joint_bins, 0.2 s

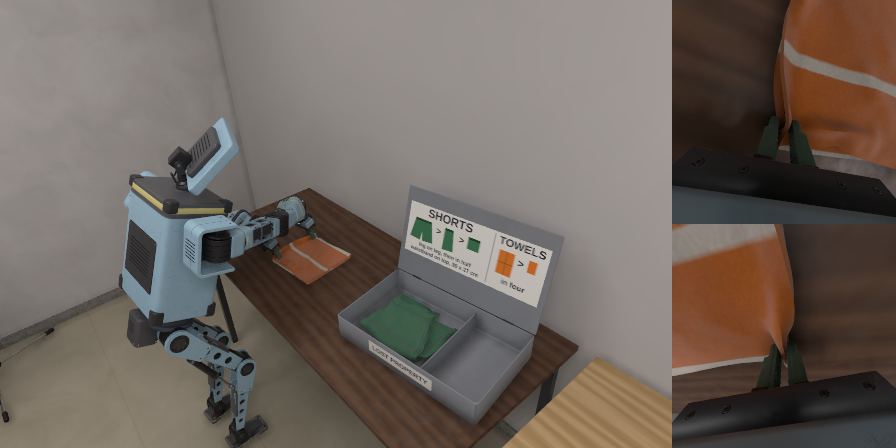R joints 97 -12 -96 33 65 -67 -128, 644 23 19, 29 -9 -95, 1 100 -9, 10. L joints 66 19 -71 110 27 -94 76, 434 21 19, 34 -8 -94, 0 -100 8, 16. Torso joints 428. Base. Camera -448 -1544 1267, 53 66 -53, 74 -67 -9

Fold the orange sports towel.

128 127 128 126 128 128 127 14 128 128 128 128 128 128 128 20 128 128 128 128
